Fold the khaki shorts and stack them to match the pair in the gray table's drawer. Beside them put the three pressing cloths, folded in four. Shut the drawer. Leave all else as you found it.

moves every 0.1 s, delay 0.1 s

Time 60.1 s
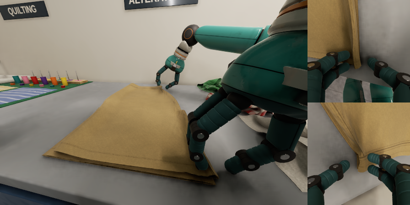C523 R514532383459588525411456511030t500476645i512523646m488523647e591492317 L525533275476597505595525483030t500524646i512477646m488477647e466466285 E480523

R508493498499500499500t500496500i500504500m500504500e507492499 L508495499500500499500t500505500i500496500m500496500
R506486497499501496500t500493500i500507500m500507500 L504489500499500497500t500507500i500493500m500493500
R504479496498501493500 L500483502499500495500
R503474496498501492500 L498480503499500494500t500504500
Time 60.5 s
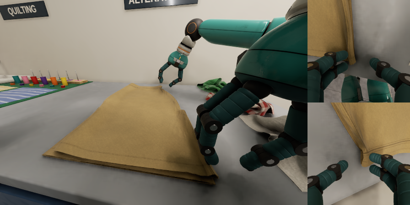C523 R517526381464590524409461513041t500470646i512528646m488528647e592487318 L527528275480598504596521483041t500529646i512472646m488472647e465464286 E480523

R502472496497501491500 L497479503499500494500
R502471495497500491500 L497478502499500494500
R502473495497500492500 L497480502499500494500
R501483497498500495500 L498488502499500496500
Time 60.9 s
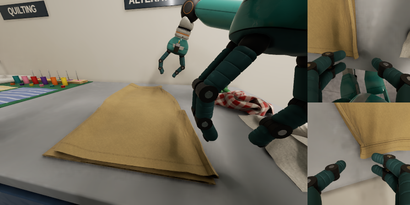C523 R519514379476595521405473515044t500469646i512530646m488530647e587479321 L526519276489599503598511483044t500531646i512470646m488470647e458460287 E480523

L499496501
R500500500500500499500
hold
R500500500
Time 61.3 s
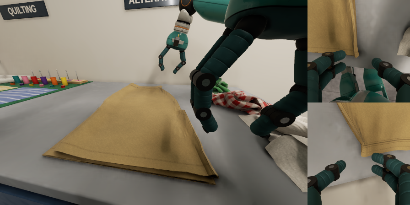C523 R519512379478596520404475515044t500469646i512530646m488530647e586478322 L526518276490599502598510483044t500531646i512470646m488470647e457460287 E480523

B499503496
B496508489
B493513481
B491518473
